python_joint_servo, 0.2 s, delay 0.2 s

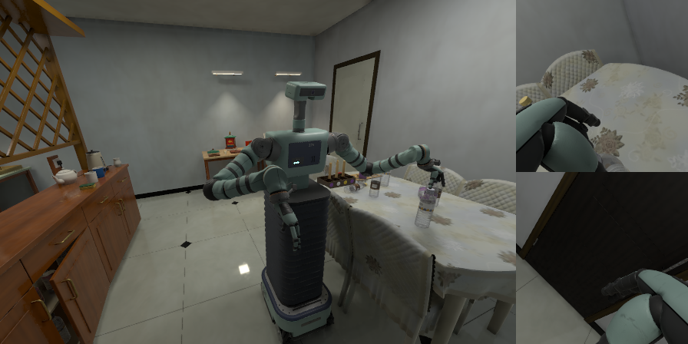R joints 33 60 -21 122 78 -103 79, 467 -275 279, -1 0 -100, 100 0 -1, 81, tips 13 -10 103, 18 89 104, 3 90 105. L joints 1 48 32 111 65 -130 123, 350 606 267, 28 -4 -96, -1 -100 4, 60, tips 13 11 103, 13 -88 104, 5 -36 62. Torso joints 320. Base. Camera 933 -511 675, -91 27 -31, 30 95 -4
right.servo_j([0.573, 1.053, -0.371, 2.121, 1.367, -1.801, 1.381])
right.gripper.move(0.081)
right.move_thumb(0.013, -0.010, 0.103)
right.move_index(0.018, 0.089, 0.104)
right.move_middle(0.003, 0.090, 0.105)
left.servo_j([0.018, 0.832, 0.558, 1.933, 1.131, -2.262, 2.146])
left.gripper.move(0.060)
left.move_thumb(0.013, 0.011, 0.103)
left.move_index(0.013, -0.088, 0.104)
left.move_middle(0.005, -0.036, 0.062)
torso.move(0.320)
base.move(0.000, 0.000, 0.000)

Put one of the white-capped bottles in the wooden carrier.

right.servo_j([0.575, 1.053, -0.371, 2.121, 1.369, -1.803, 1.383])
left.servo_j([-0.034, 0.869, 0.590, 1.944, 1.122, -2.259, 2.185])
left.move_thumb(0.013, 0.010, 0.103)
left.move_index(0.014, -0.089, 0.104)
